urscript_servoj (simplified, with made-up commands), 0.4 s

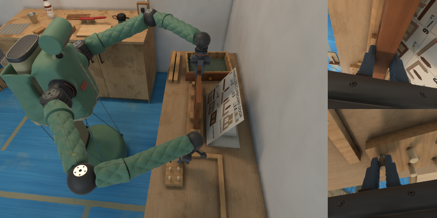R joints 102 60 -107 92 106 -98 -145, 756 -475 54, -31 3 -95, -8 -100 0, 12. L joints 108 23 -94 79 -65 83 -39, 875 -29 271, -2 -27 -96, 100 -8 0, 24. Torso joints 499. Base. Camera 721 -1030 1096, -4 66 -75, 100 3 -3
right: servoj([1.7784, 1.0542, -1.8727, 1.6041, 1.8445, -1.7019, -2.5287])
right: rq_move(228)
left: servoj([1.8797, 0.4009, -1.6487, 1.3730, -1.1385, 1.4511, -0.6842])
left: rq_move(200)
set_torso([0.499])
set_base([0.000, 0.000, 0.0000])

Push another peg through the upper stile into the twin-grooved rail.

right: servoj([1.7856, 1.0566, -1.8658, 1.6058, 1.8479, -1.7149, -2.5267])
right: rq_move(255)
left: servoj([1.8791, 0.4010, -1.6506, 1.3753, -1.1425, 1.4474, -0.6822])
left: rq_move(255)
set_base([0.000, 0.000, 0.0005])
